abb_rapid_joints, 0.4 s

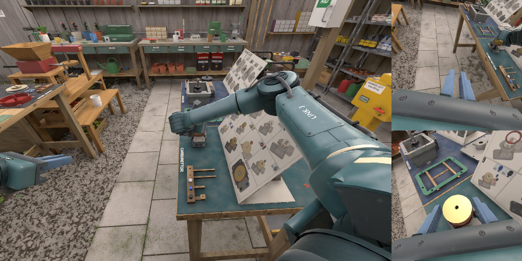R joints 93 34 -121 84 -137 81 118, 611 -337 87, 49 -64 -60, -79 -62 1, 70. L joints 44 47 -38 115 -117 59 5, 531 127 192, 58 -58 -57, -71 -71 0, 12. Torso joints 434. Base. Camera 105 -42 512, 69 -39 -61, -49 -87 0
T_ROB_R: MoveAbsJ [93.2,33.9,-120.6,83.9,-136.6,81.0,117.6], vmax, fine, tool0;
T_ROB_R: g_MoveTo 69.8;
T_ROB_L: MoveAbsJ [43.8,46.6,-38.3,114.9,-117.2,59.0,4.6], vmax, fine, tool0;
T_ROB_L: g_MoveTo 12.2;
Set_torso [434.1];
Set_base [0.0,0.0,0.0];

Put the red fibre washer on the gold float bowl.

T_ROB_R: MoveAbsJ [96.4,34.7,-121.1,86.9,-135.0,82.3,117.0], vmax, fine, tool0;
T_ROB_L: MoveAbsJ [43.7,46.6,-38.3,114.9,-117.2,58.9,4.6], vmax, fine, tool0;
Set_base [0.1,0.1,0.0];
